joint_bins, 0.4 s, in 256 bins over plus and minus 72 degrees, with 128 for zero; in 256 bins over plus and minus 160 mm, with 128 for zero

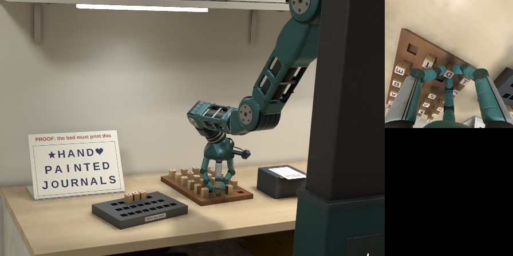R joints -9 25 61 -40 -90 -83, 513 0 44, 0 0 -100, -7 100 0, 17, tips 0 -15 152, 15 9 152, -15 9 152. Torso joints 811. Base. Camera -1148 892 649, 88 -42 -22, -42 -90 5

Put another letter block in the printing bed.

128 127 141 128 119 121 4 128 128 128 128 128 128 128 128 128 128 128 128 128
